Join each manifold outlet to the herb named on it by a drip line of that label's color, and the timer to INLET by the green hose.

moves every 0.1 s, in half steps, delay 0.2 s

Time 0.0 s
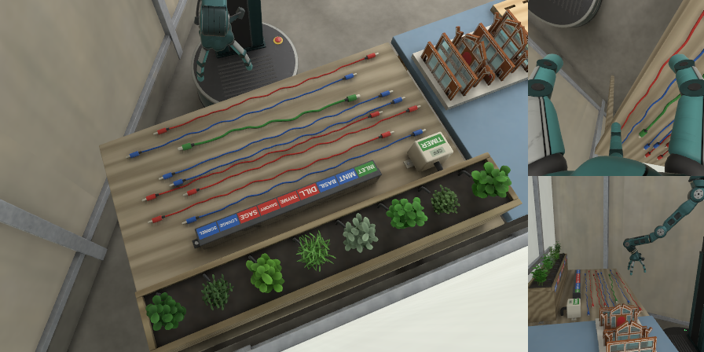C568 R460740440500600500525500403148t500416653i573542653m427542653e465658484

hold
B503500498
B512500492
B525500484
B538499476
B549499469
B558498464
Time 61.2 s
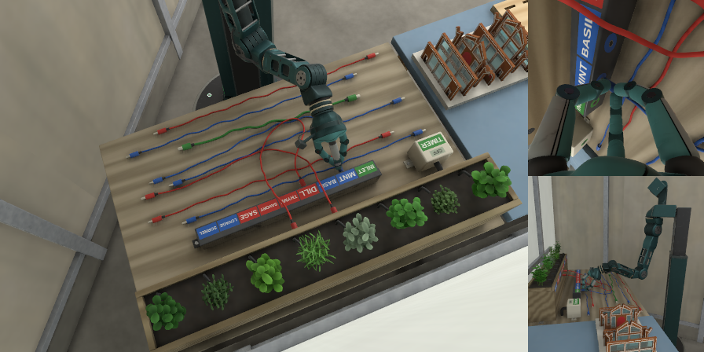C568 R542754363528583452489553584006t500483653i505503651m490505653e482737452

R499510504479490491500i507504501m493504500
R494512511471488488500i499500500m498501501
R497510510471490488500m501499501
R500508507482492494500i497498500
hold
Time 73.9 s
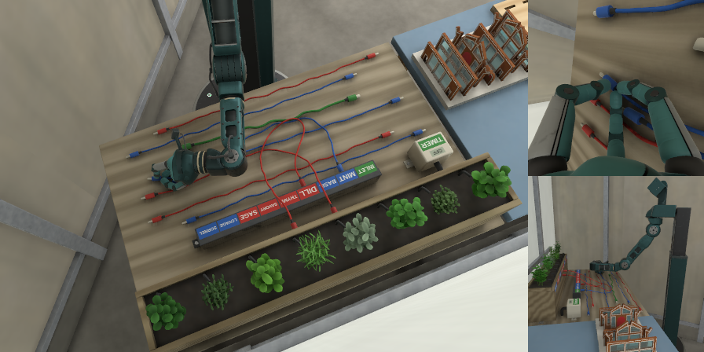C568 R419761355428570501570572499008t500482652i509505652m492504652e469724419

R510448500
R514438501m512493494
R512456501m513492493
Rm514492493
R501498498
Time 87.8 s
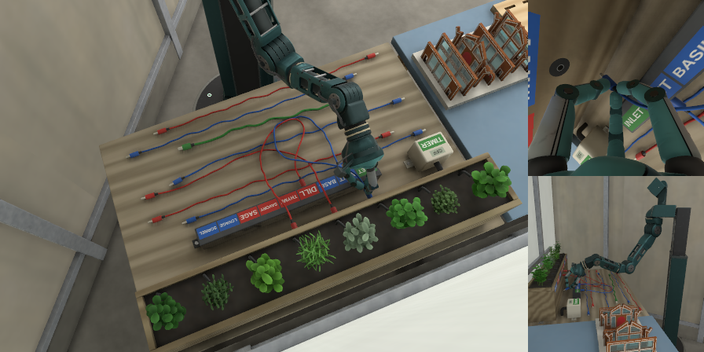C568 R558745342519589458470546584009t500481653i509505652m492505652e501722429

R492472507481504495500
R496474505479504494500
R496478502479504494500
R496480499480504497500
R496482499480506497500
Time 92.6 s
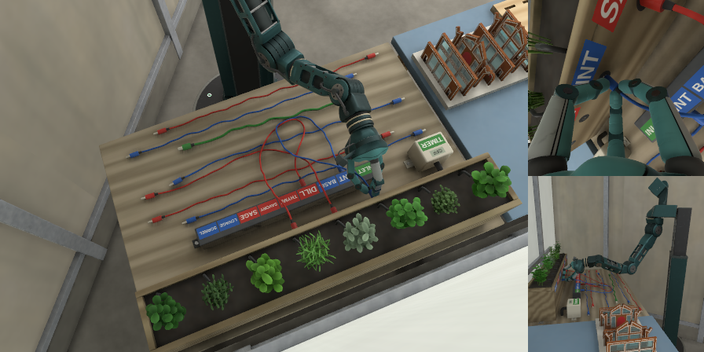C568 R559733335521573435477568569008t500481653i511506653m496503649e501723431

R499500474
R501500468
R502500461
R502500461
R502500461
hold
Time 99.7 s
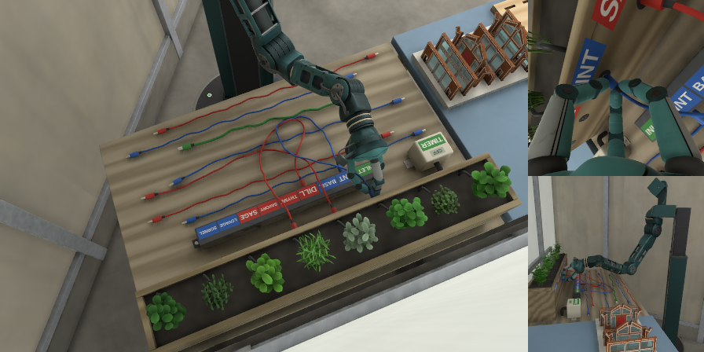C568 R559733336521573435477569569008t500480653i512507653m497502649e500723432

R494498495496498499500t500504499i504503498m483510505
R497504498496494499500t500502500m485509504
R498508499496490499500t500501500i501500500m496503501
R500506500497490498500t500499500m503499499
R500504500497494498500m505497499
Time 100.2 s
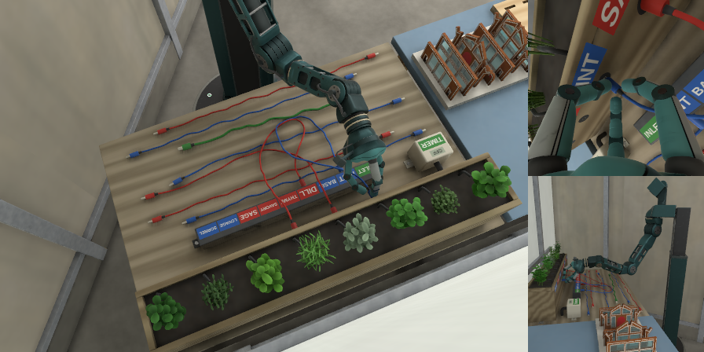C568 R559733335523571434476570567022t500484652i516509652m480511654e499724432

hold
hold
hold
hold
hold
R496500499
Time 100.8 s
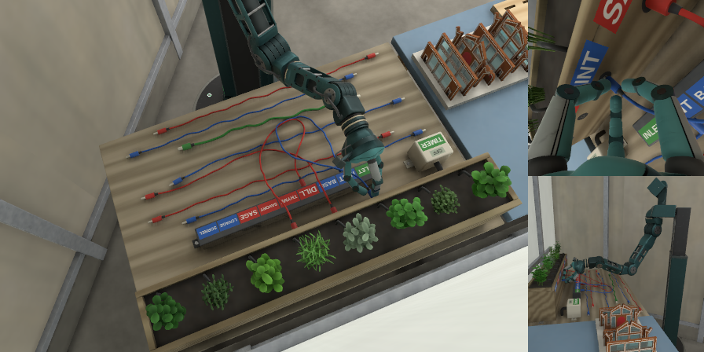C568 R559734335527569433474572565019t500483652i515509652m485509653e498725433

hold
hold
hold
Ri485492495m515492494
hold
Ri487492495
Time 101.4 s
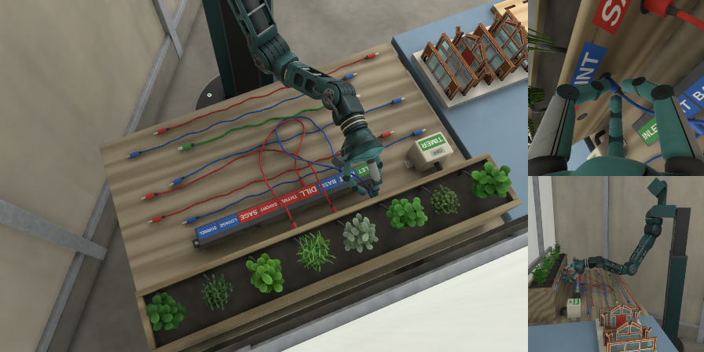C568 R558734335527570433474572565018t500483652i515509652m485509653e497725433

Ri480489489m517490491
Rm518489489
hold
Ri481489488
hold
Rt500502500
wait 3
R503500490
R504498485
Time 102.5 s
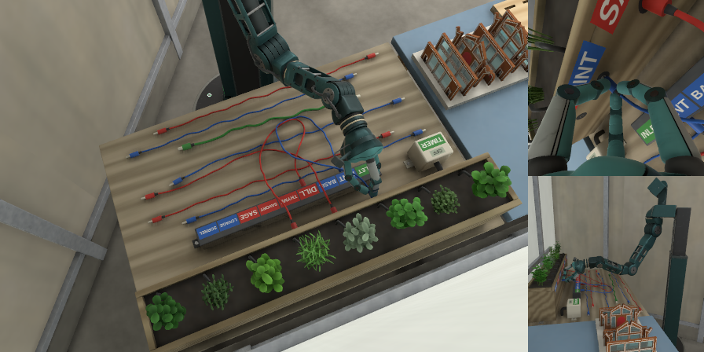C568 R558734335526570433474572565009t500482653i509505652m491505652e497726433

R505498481500500500500
R507498475
R507498470
R509498469
hold
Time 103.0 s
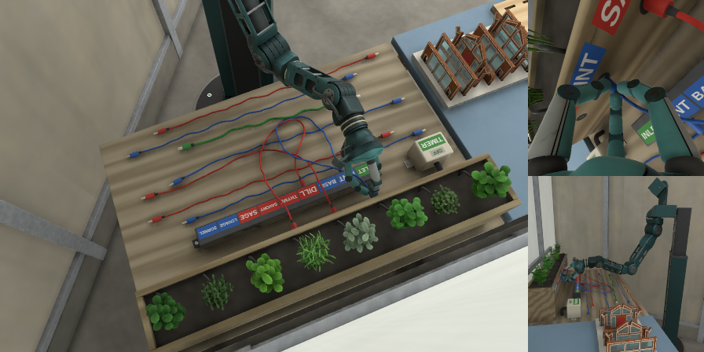C568 R558734335526571434474571565009t500482653i509505652m491505651e498725432

R504500478
R501500488
R500500500
R499502504
R498502506
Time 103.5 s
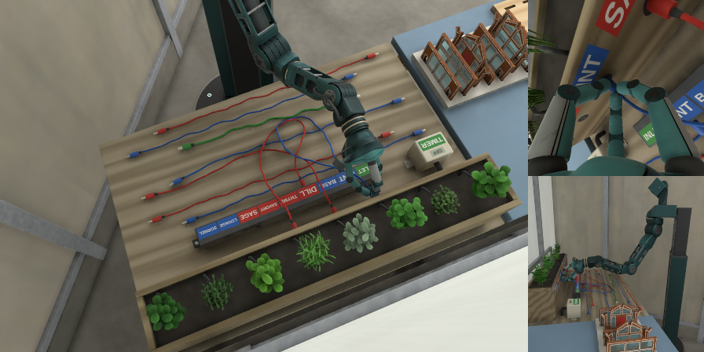C568 R559733334526570434474571565009t500482653i509505652m491505652e498724431

R496500505
R499500504
hold
hold
R501500498i508505500m493504501
R504498495t500502499i509505500m492505501
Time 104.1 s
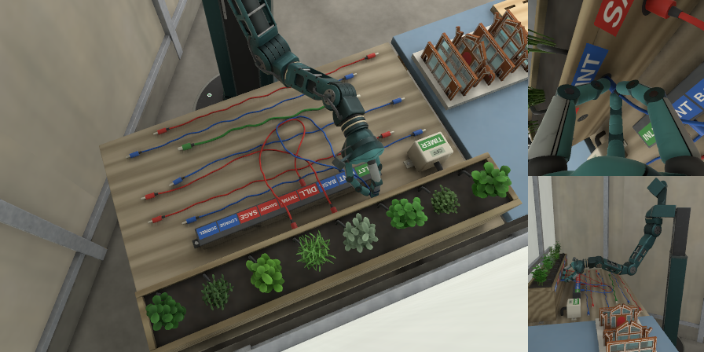C568 R559734334526570433474572565009t500482653i508505652m491505652e498725432

R502494497i510506500m491505501
R498488503t500501499i505503501m495503501
R490474520500502500500i500500501m499500500
R478462536500506500500t500499500i498499500m502499500
R449460544500514500500
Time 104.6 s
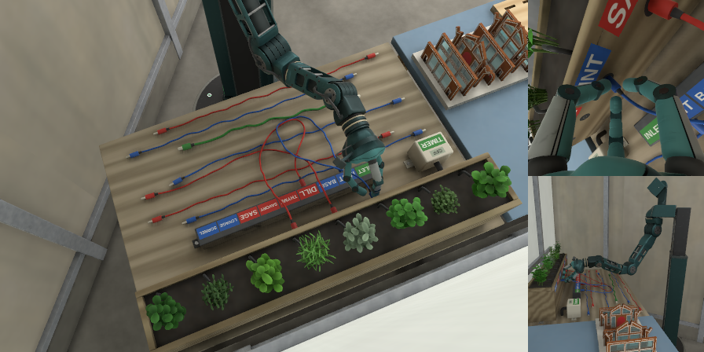C568 R559732335526570433474572565021t500484652i518510652m483510653e498725432

R418470541500522500500
R391492527500532500500
R375512513500540500500
R369522503502546501500
R368522502502548501500
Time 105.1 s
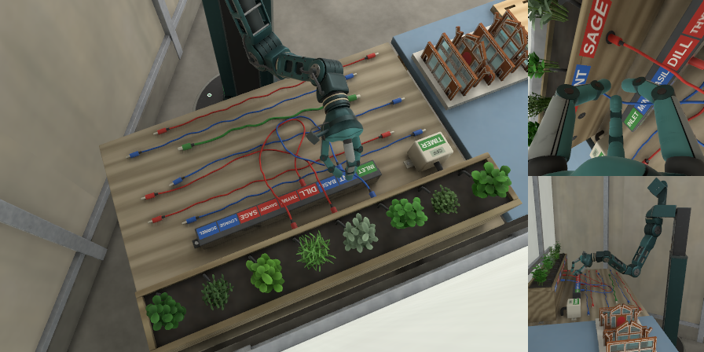C568 R540726343514570430487572568019t500483652i516509652m485509653e493730439

R368522502499552502500
R368522502499556502500
R368522502499558502500
R368522502502558501500
R369524500502558501500
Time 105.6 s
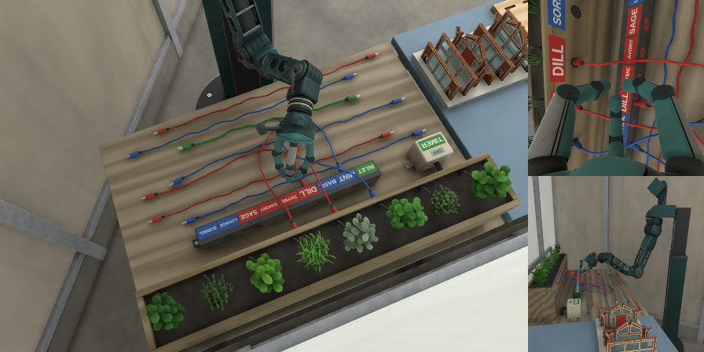C568 R505731344483570430517572568019t500483652i516509652m485509653e485734444

R369522500500558500500
R369522500499558502500
R369522500500556503500
R369522500502552501500
R369522500500548500500
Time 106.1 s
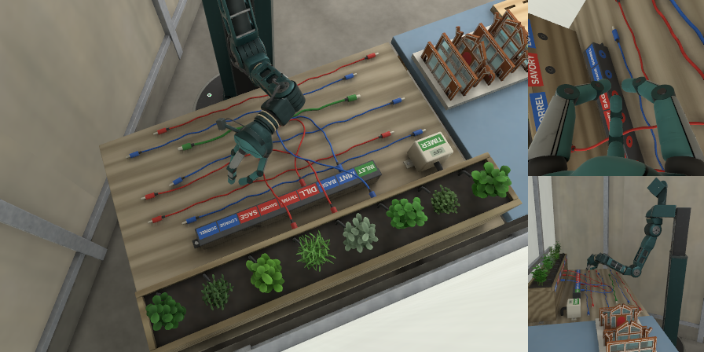C568 R471737345452570447547572551019t500483652i516509652m485509653e481734440

R375526503500544500500
R382530503499538502500
R398536505500530503500
R416536504502522501500
R436534504500514500500
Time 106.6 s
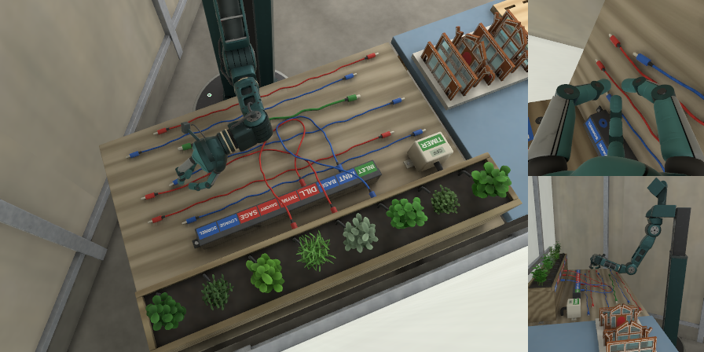C568 R439744346435570470563572529019t500483652i516509652m485509653e475731432

R451528505500510500500
R474516505
hold
R500500500
hold
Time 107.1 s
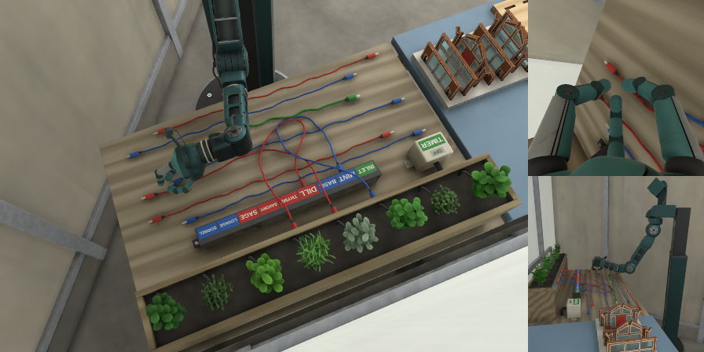C568 R426750347432570477566572523019t500483652i516509652m485509653e470731430

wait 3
R503500500
hold
R501498498
hold
hold
